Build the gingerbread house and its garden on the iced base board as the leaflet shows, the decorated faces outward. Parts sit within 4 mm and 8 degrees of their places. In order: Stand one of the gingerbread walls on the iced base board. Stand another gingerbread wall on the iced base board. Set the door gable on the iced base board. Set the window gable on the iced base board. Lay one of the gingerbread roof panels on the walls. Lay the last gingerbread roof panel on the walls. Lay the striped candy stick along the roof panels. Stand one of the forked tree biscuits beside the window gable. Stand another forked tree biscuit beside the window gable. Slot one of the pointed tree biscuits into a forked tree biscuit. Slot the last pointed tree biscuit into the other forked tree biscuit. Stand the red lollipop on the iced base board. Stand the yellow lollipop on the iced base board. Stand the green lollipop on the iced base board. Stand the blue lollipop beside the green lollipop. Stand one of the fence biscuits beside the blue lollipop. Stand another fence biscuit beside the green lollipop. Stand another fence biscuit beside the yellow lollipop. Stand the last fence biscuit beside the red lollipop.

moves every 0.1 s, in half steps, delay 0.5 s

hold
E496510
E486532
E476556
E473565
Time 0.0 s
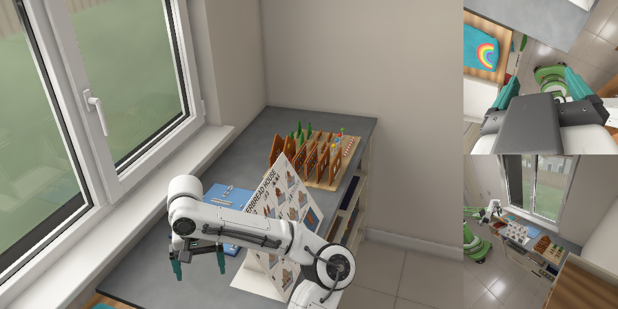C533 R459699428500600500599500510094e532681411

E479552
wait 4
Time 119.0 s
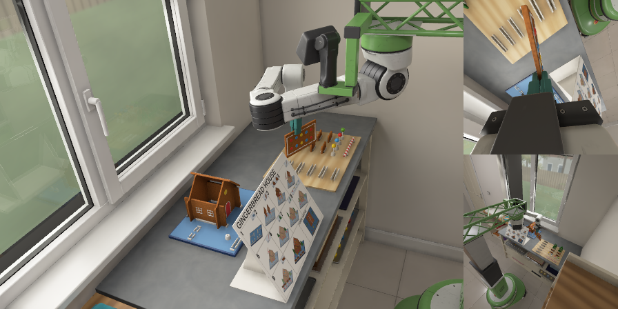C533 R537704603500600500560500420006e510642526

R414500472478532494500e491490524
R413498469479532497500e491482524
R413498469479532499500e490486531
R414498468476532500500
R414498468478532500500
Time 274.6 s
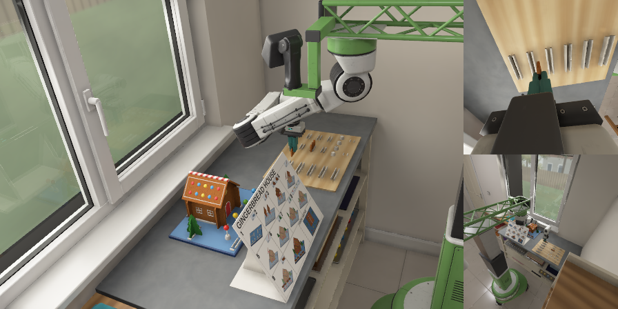C533 R538745636501600500589499455004e496679569

R436498407
R438498404498500499500
R440500403
R443500402e531464406
R446498401498500499500e534460410
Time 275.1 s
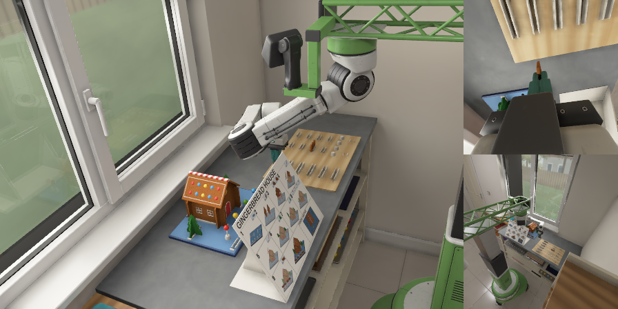C533 R518746613502600499589498455004e493672539

R448498400e540462417
R453500398e547468420
R456500397501500498500e549466426
R458500393
R460500394498500499500
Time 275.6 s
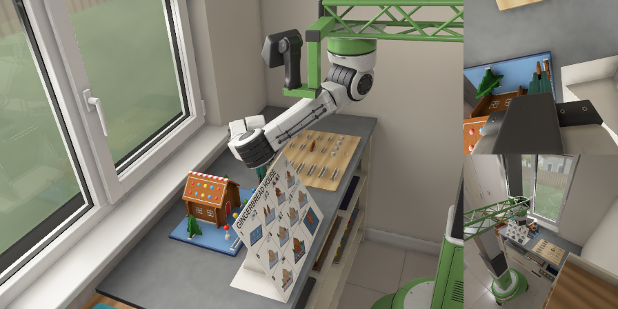C533 R500745585503600498589497454004e501661507

R465510401
R472526411
R480546435
R489558459
R495552482500500500500
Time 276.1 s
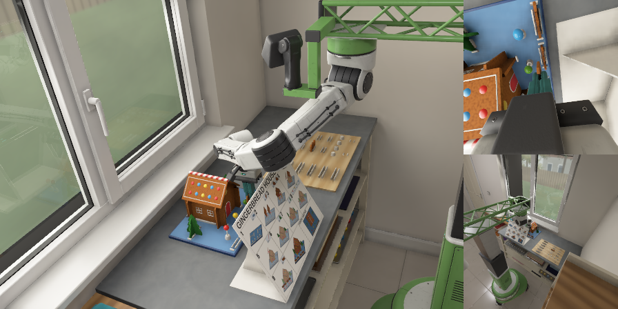C533 R488746557504600498589496454004e514653488

R498536495
R500518500
R502506501
hold
hold
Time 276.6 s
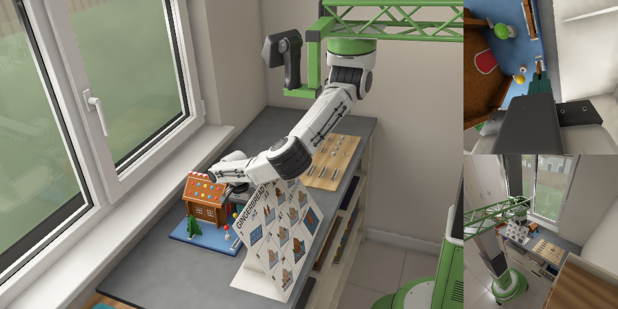C533 R484756542504600497589495454004e521656483

hold
R500502500
R500504500
R500508500e496500503
R500508500e496500503
R500508500e496502503
R500508500
